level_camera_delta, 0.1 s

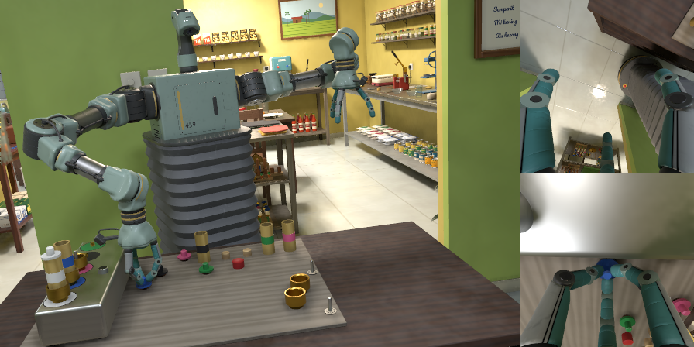R -347 516 1145, 0 100 0, 38 0 93, 11, tips 0 -14 146, 13 7 146, -10 6 146. L 271 224 1635, -1 100 0, -53 0 -85, 142, tips 0 82 147, 71 -41 147, -71 -41 147. Base. Camera 561, -2 23 97, 100 10 0

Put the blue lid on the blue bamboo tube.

R497460497500506500489t500511496i486493493m513493492 L500500500 B500500500
